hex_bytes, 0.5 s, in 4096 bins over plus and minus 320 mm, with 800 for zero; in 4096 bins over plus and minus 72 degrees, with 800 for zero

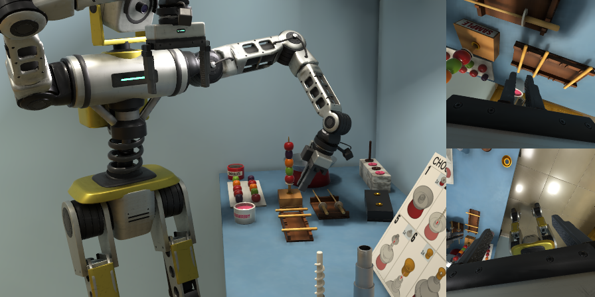R -95 128 1042, 0 100 0, -85 0 -53, 110. L 206 481 1411, -44 88 15, 0 17 -99, 17. Base. Camera 586, -1 25 97, 100 5 0

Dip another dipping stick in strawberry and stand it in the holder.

8008008008008008000007FF80190A8017FD7FBD7C800800800
